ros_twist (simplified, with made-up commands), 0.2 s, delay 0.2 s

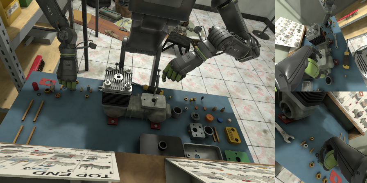R 345 -341 22, 0 -1 -100, 99 17 0, 0, tips 17 39 106, 20 51 107, 7 43 70, -10 40 62, -21 39 56. L 371 72 182, -1 0 -100, -31 95 0, 39, tips 15 -10 124, 15 -84 125, 7 -43 74, -10 -40 66, -21 -39 60. Base. Camera 892 -154 662, -66 13 -74, -1 98 18

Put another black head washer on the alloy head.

right_twist: {linear: {x: 0.000, y: 0.000, z: 0.000}, angular: {x: 0.00, y: 0.00, z: 0.00}}
right_gripper: {position: 0.013}
right_thumb: {thumb_x: 0.000, thumb_y: -0.058, thumb_z: 0.005}
right_index: {index_x: -0.007, index_y: 0.073, index_z: 0.000}
right_middle: {middle_x: 0.000, middle_y: 0.000, middle_z: 0.013}
right_ring: {ring_x: 0.004, ring_y: 0.000, ring_z: 0.017}
right_little: {little_x: -0.001, little_y: 0.000, little_z: 0.020}
left_twist: {linear: {x: 0.000, y: 0.000, z: 0.000}, angular: {x: 0.00, y: 0.00, z: 0.00}}
left_gripper: {position: 0.039}
left_thumb: {thumb_x: 0.000, thumb_y: 0.000, thumb_z: 0.000}
left_index: {index_x: 0.000, index_y: 0.000, index_z: 0.000}
left_middle: {middle_x: 0.000, middle_y: 0.000, middle_z: 0.000}
left_ring: {ring_x: 0.000, ring_y: 0.000, ring_z: 0.000}
left_little: {little_x: 0.000, little_y: 0.000, little_z: 0.000}
cmd_vel: {linear: {x: 0.000, y: 0.000}, angular: {z: 0.00}}
